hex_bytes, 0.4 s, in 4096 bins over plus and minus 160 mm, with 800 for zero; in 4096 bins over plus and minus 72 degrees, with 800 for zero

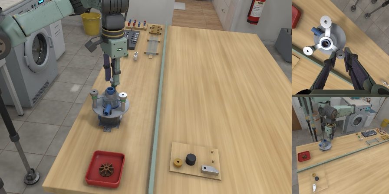R -80 425 658, 0 100 0, -53 0 85, 23. Camera 1413, 4 60 80, 100 -6 0

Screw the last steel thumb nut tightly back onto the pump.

805808800806801BF4FF9
